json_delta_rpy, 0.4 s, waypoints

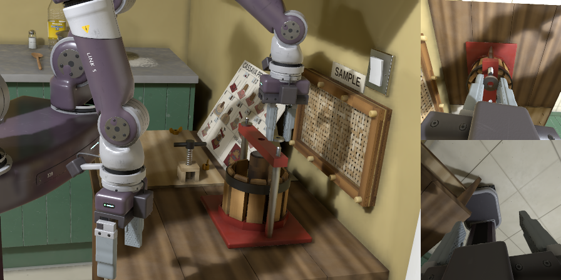R 312 -160 142, 0 0 -100, 0 -100 0, 94. L 496 234 256, 0 1 -100, -93 -38 0, 26. Base. Camera 630 -905 624, -23 92 -33, 96 26 7

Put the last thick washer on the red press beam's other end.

{"right": {"position": {"x": -0.1, "y": 0.3, "z": 0.1}}, "left": {"position": {"x": 6.5, "y": -9.2, "z": 0.1}, "rotation": {"roll": -0.2, "pitch": -0.2, "yaw": -1.5}, "grip": 0.00}, "base": {"forward": 0.1, "left": -0.3, "turn_left": 0.0}}
